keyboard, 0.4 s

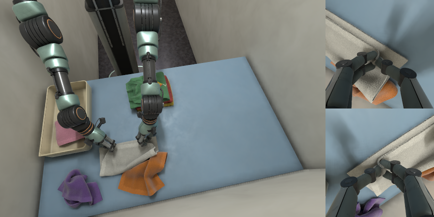R -249 727 119, 33 89 -32, 91 -39 -16, 0, tips 0 -4 144, 12 9 146, -12 11 146. L -76 727 153, -15 92 -37, 79 33 51, 0, tips 0 -1 143, 12 -13 147, -12 -16 144. Base. Camera 760, 0 92 40, 100 0 0

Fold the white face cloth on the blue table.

L> f1 w1
